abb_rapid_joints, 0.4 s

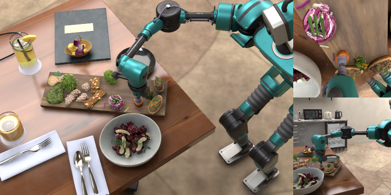R joints 117 47 -86 72 -93 89 -106, 542 -245 41, 0 1 -100, -76 -65 0, 0. Torso joints 300. Camera 1016 516 1397, -31 -46 -83, -83 56 0
MoveAbsJ [117.4,46.7,-85.8,71.7,-93.4,88.7,-105.7], vmax, fine, tool0;
g_MoveTo 0.0;
Set_torso [299.9];

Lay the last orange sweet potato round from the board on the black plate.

MoveAbsJ [118.5,47.0,-85.3,72.4,-93.3,89.9,-105.4], vmax, fine, tool0;
